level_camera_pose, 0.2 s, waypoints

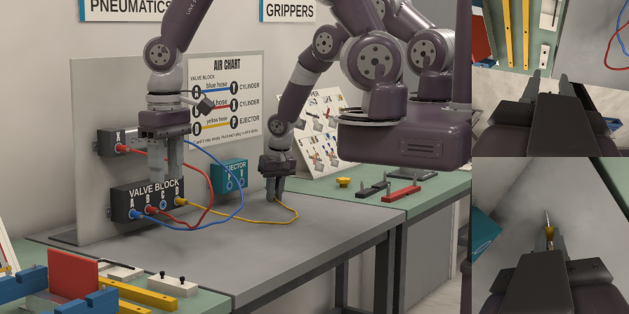R 106 473 1954, -8 97 23, 94 -1 34, 15. L -130 273 1306, 1 100 0, 60 0 80, 39. Base. Camera 488, 0 18 98, 100 0 0
R527618738492597523594499534015 L467568577501600500560500580039 B500500500

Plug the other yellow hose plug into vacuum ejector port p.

R527618738493597523594499534000
